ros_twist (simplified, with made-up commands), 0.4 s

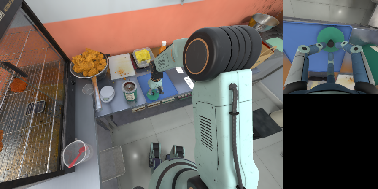R 451 185 62, 0 0 -100, 0 100 0, 29, tips 0 -22 146, 20 11 146, -19 11 147. Camera 42 219 723, 49 6 -87, 13 -99 0

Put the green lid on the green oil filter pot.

twist: {linear: {x: -0.002, y: -0.001, z: -0.053}, angular: {x: 0.00, y: 0.00, z: 0.00}}
gripper: {position: 0.029}
thumb: {thumb_x: 0.000, thumb_y: 0.000, thumb_z: 0.000}
index: {index_x: 0.000, index_y: 0.000, index_z: 0.000}
middle: {middle_x: 0.000, middle_y: 0.000, middle_z: 0.000}
